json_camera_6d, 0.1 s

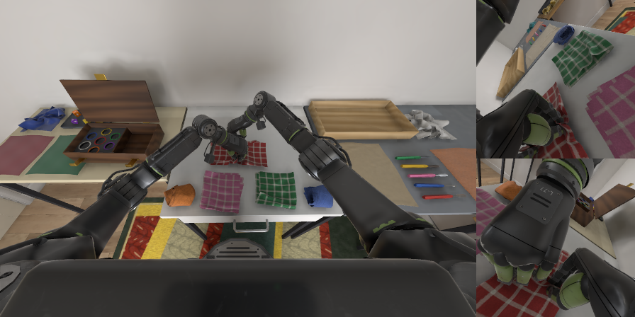R -8 -71 721, 0 63 77, -100 -1 0, 0, tips 15 34 124, 19 49 125, 5 49 125, -13 47 121, -28 49 109. L -1 -2 672, 0 44 90, -100 -1 0, 0, tips 14 -39 125, 22 -53 126, 4 -50 127, -13 -47 122, -28 -49 109. Base. Head 0 55. Camera 1362, 0 -57 -82
{"right": {"position": [-0.008, -0.071, 0.721], "rotation": [-0.006, 0.774, -0.633, -1.000, -0.006, 0.002], "gripper": 0.000, "thumb": [0.015, 0.034, 0.124], "index": [0.019, 0.049, 0.125], "middle": [0.005, 0.049, 0.125], "ring": [-0.013, 0.047, 0.121], "little": [-0.028, 0.049, 0.109]}, "left": {"position": [-0.001, -0.002, 0.672], "rotation": [-0.006, 0.899, -0.438, -1.000, -0.005, 0.002], "gripper": 0.000, "thumb": [0.014, -0.039, 0.125], "index": [0.022, -0.053, 0.126], "middle": [0.004, -0.050, 0.127], "ring": [-0.013, -0.047, 0.122], "little": [-0.028, -0.049, 0.109]}, "base": [0.000, 0.000, 0.000], "head": [-0.002, 0.961]}

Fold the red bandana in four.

{"right": {"position": [-0.008, -0.083, 0.706], "rotation": [-0.006, 0.774, -0.633, -1.000, -0.007, 0.002], "gripper": 0.000, "thumb": [0.017, 0.051, 0.119], "index": [0.019, 0.037, 0.120], "middle": [0.005, 0.045, 0.123], "ring": [-0.013, 0.047, 0.121], "little": [-0.028, 0.050, 0.109]}, "left": {"position": [-0.001, -0.013, 0.656], "rotation": [-0.006, 0.899, -0.439, -1.000, -0.005, 0.002], "gripper": 0.000, "thumb": [0.017, -0.059, 0.117], "index": [0.020, -0.042, 0.122], "middle": [0.005, -0.042, 0.123], "ring": [-0.013, -0.048, 0.122], "little": [-0.028, -0.050, 0.109]}, "base": [0.000, 0.000, 0.000], "head": [-0.004, 0.961]}
